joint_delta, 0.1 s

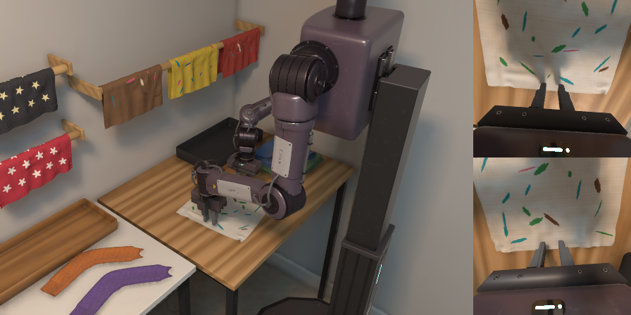R joints 34 27 -74 75 -56 -37 26, 384 -90 829, 0 9 -100, 100 3 0, 25. L joints -5 7 -14 83 -35 -72 -41, 377 128 829, -1 -8 -100, -100 -3 1, 24. Torso joints 944. Base. Camera -287 1061 1822, 44 -72 -54, -84 -53 3

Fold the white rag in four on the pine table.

R500498498494506502494500 L505502497492503507499500 B500500500
